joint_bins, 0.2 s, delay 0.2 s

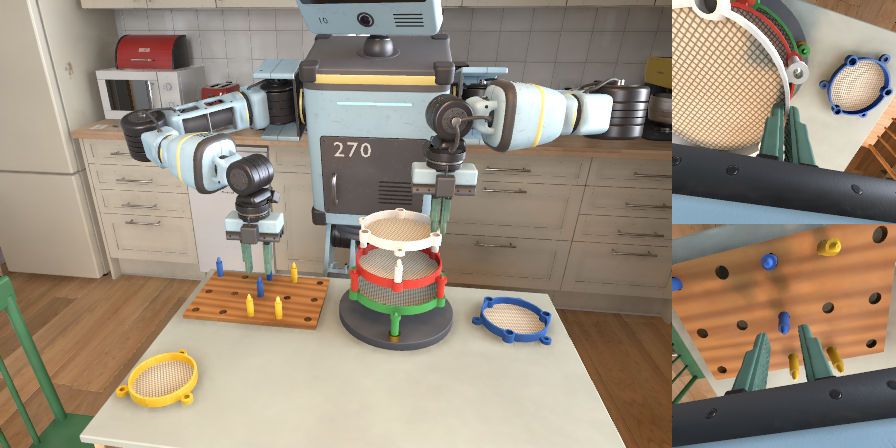R joints 93 53 -93 123 -102 84 -110, 376 -220 191, 0 1 -100, -2 100 1, 30. L joints 113 40 -92 120 97 -90 82, 385 146 314, 0 1 -100, -4 100 1, 4. Torso joints 489. Base. Camera 1178 65 673, -90 -13 -41, -14 99 0

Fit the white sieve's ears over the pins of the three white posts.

128 128 128 128 128 128 128 70 126 128 127 128 125 129 128 0 128 128 128 128
